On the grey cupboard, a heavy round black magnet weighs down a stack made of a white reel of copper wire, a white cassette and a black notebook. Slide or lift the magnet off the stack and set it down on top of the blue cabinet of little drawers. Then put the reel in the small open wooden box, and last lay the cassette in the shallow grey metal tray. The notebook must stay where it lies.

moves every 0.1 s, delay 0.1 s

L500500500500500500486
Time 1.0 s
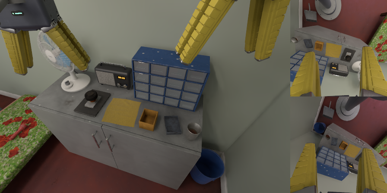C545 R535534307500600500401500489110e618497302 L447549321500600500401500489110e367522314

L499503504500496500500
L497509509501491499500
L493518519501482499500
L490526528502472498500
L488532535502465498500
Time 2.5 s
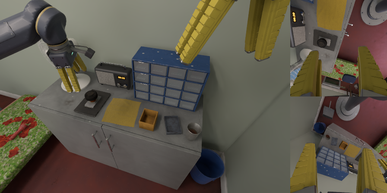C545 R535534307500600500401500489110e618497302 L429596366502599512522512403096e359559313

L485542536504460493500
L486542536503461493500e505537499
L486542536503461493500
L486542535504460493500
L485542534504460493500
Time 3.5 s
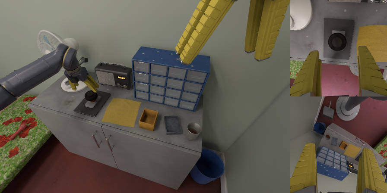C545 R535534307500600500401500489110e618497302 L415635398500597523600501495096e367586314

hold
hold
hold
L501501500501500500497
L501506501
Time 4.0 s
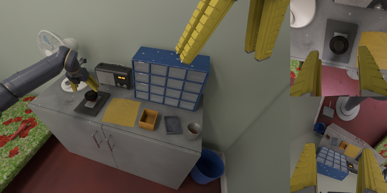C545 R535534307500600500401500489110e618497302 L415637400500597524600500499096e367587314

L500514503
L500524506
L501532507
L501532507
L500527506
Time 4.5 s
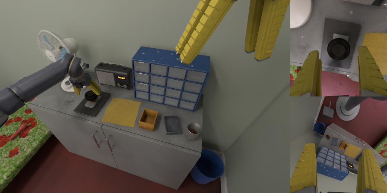C545 R535534307500600500401500489110e618497302 L416649402501597524600500499096e371593314

L500519505
L500513503
L500507502
hold
hold
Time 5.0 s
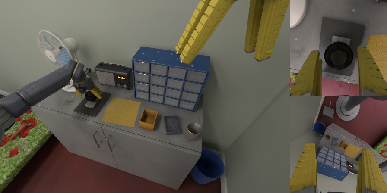C545 R535534307500600500401500489110e618497302 L415655404500597525600500499094e373596314

L500500500500500500461
L500500500
hold
hold
hold
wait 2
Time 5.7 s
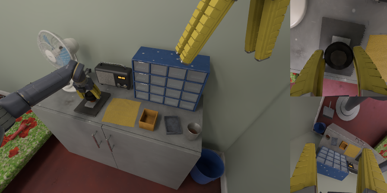C545 R535534307500600500401500489110e618497302 L415655404500597524600500499070e373596314

hold
hold
hold
hold
hold
L500492500
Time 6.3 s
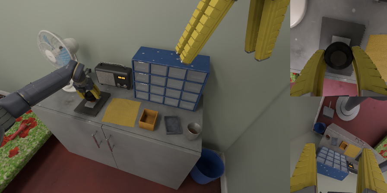C545 R535534307500600500401500489110e618497302 L415655404500597524600500499068e373596314

L502483500
L507468501500501500500
L514457501500502500500
L522451502500503500500
L527451502500504500500e506470518
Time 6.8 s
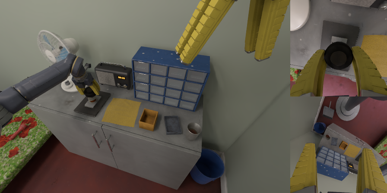C545 R535534307500600500401500489110e618497302 L419642404501597525600500497068e372588318

L530451502500505500500e508469519
L529451502500504500500e511471518
L530452502499504500500e514474519
L531453503499504500500e517474519
L534455505500505500500e520474520
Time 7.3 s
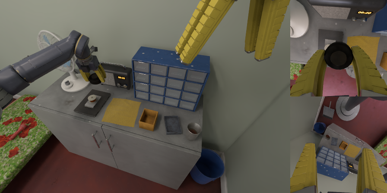C545 R535534307500600500401500489110e618497302 L434618405502597524599500490068e379574328

L536457506500504500500
L539460508500504500500
L541462509500504500500
L542466511500504500500e532470520
L544469513501504500500e536471519
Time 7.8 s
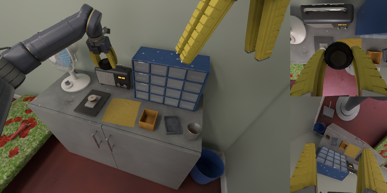C545 R535534307500600500401500489110e618497302 L454597409504597524598500482068e393560338

L546473515501504499500e540476518
L548476515500504499500
L549479516500504500500
L550482516501504500500
L551488516501505500500
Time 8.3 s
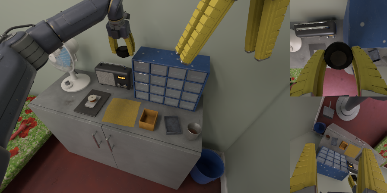C545 R535534307500600500401500489110e618497302 L478585417506597523597500475068e417549347

L551495515501505500500
L550501514501504500500
L545506511501503500500
L532507508501502500500
L520506505501502500500
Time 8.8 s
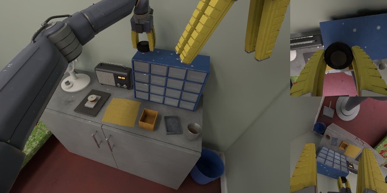C545 R535534307500600500401500489110e618497302 L503585424507597523595500468068e442546350

L509503503
hold
hold
hold
L499505500
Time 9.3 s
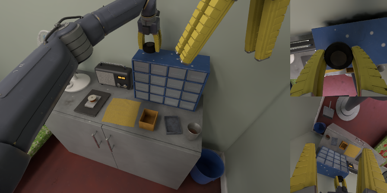C545 R535534307500600500401500489110e618497302 L507586425508597523594500467068e445547350

L499510500
L499513501e499513501
L499511501
L500510500
L500508500
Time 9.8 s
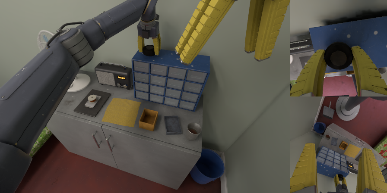C545 R535534307500600500401500489110e618497302 L506592426508597523594500467068e444552350

hold
L500503500500500500520
hold
hold
hold
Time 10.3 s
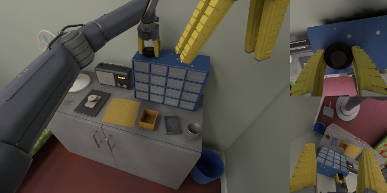C545 R535534307500600500401500489110e618497302 L506593426508597523594500467071e445553350

hold
hold
hold
hold
L499492498
L498483496
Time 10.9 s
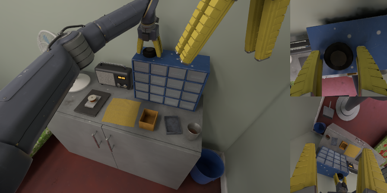C545 R535534307500600500401500489110e618497302 L506593426508597523594500467091e444552350

L493470494
L486465491
L470475487499498500500
L456492485498497500500
L447504486498496500500
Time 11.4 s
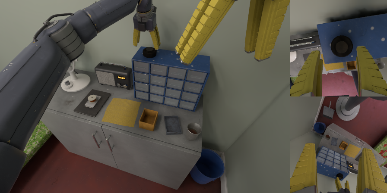C545 R535534307500600500401500489110e618497303 L498581421507597523595501469091e430545349

L447508485498497500500
L447511485498497500500e449513490
L448515486498497500500e453515488
L449521487498497500500e456517486
L452525488498497501475
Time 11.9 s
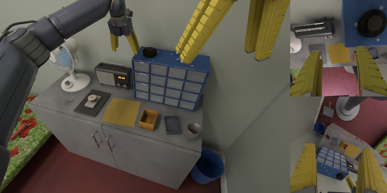C545 R535534307500600500401500489110e619497302 L471586413506597521597500474091e404552343

L454529490498497501500
L457533491498497500500
L458536491498496500500
L460538491498496500500
L463539492498496501500
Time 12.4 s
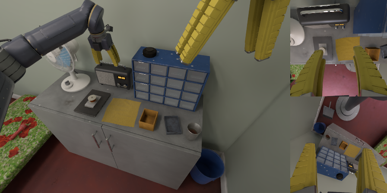C545 R535534307500600500401500489110e619497302 L448602408504598519598500480067e386562334

L464541493498496501500
L465543494498497500500
L466543494498497500500
L467544494499497500500e484526483
L468545494499497501500
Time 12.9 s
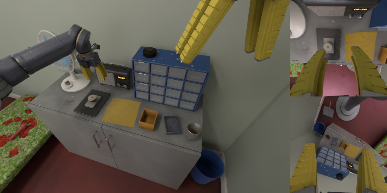C545 R535534307500600500401500489110e619497302 L429624404503599515599499486067e376574325

L470543494499497501500
L473538496499497501500
L480528497
L488518498500499500500
L494508499500499500500
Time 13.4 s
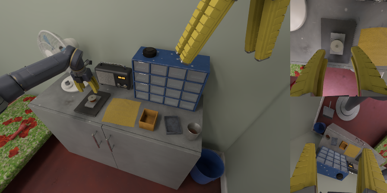C545 R535534307500600500401500489110e618497302 L416643402501599514600500490067e371582319

hold
L500500500
hold
L500501500
L500505501498500500500
L500510502495500500500
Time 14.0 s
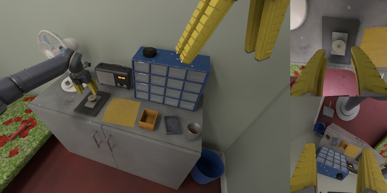C545 R535534307500600500401500489110e618497302 L415644402501599514600500491067e372583319

L501518504491500501500
L501524505489500501500
L501526504492500501500
L500525502
L499521500
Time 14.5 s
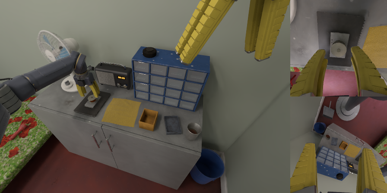C545 R535534307500600500401500489110e618497302 L415655404500600500600500491067e381586326

L500514500
L500507500
hold
hold
L500500500500500500463
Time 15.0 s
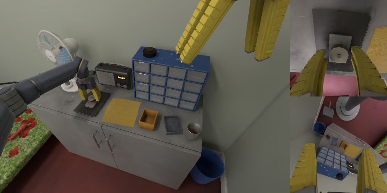C545 R535534307500600500401500489110e618497302 L415660404500600500600500491067e381588325

hold
hold
hold
hold
hold
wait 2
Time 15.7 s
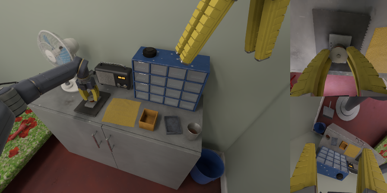C545 R535534307500600500401500489110e618497302 L415660404500600500600500491041e381588325

hold
hold
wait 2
L501492500
L502482499
L508471497500497500500
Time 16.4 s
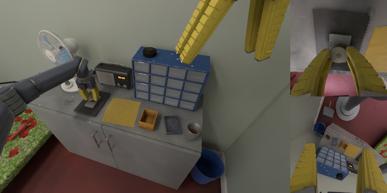C545 R535534307500600500401500489110e618497302 L416657403500600500600500491041e381586325

L517466493500493500500
L529472488500487500500
L538482484500483500500
L543490482499481500500e510508504
L545491481499480499500
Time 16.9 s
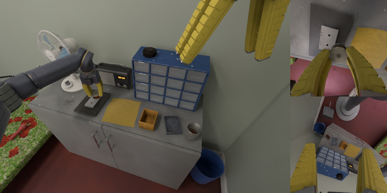C545 R535534307500600500401500489110e618497302 L431645397500600501599500515041e381584327

L548493479499480499500
L550494479500480500500e517505509
L552496478500481500500e520502511
L553496478500481500500e522500513
L550499478499481499500e523501513
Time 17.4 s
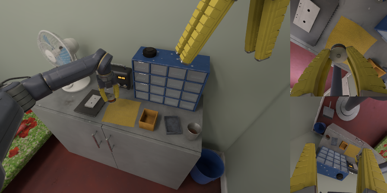C545 R535534307500600500401500489110e618497302 L457642386500600501588500548041e390586331

L547500480499481499500e524504511
L542500482500481499500e523503510
L540501483500481500500e524502510
L539501484500480500500e525500511
L541502483499480500500e527501510
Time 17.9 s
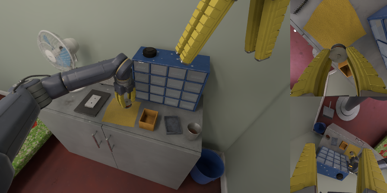C545 R535534307500600500401500489110e618497302 L479643377500600500566500575041e403588337

L542503482500480499500e528500510
L543503482500480499500e530502509
L542503482500481500500e531501509
L539503483500483500500e531502507
L529503487500487500500e523499506
